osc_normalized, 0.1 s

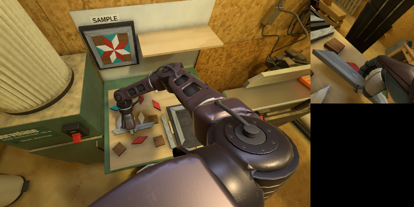R 381 -69 77, 0 0 -100, -94 34 0, 22, tips 12 22 104, 20 56 105, 5 56 105, -9 35 47, -18 35 43. Base. Head -32 58. Camera 110 -38 727, 45 -28 -85, -53 -85 0

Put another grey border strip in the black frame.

[-0.006, -0.001, 0.000, 0.001, 0.001, -0.014, 0.83, 0.000, 0.000, 0.000, 0.000, 0.000, 0.000, 0.000, 0.000, 0.000, 0.000, 0.000, 0.000, 0.000, 0.000, 0.000, 0.000, 0.000, 0.000, 0.000, 0.000]
